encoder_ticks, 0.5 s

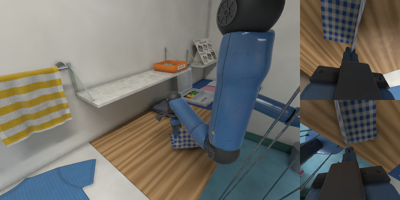R joints -32 -11 116 2 -96 -45, 350 -43 908, 12 11 -99, 97 -23 10, 2. L joints 4 -6 110 6 -102 -106, 409 216 901, 6 -10 -99, -97 23 -8, 6. Torso joints 779. Base. Camera -193 504 1408, 89 -22 -41, -27 -96 -6
1689,1926,3368,2066,955,1534,2,2093,1982,3304,2114,892,841,6,779,0,0,2048

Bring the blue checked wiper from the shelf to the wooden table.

1786,2013,3223,2124,949,1453,6,2054,2096,3122,2094,898,875,0,779,0,0,2048
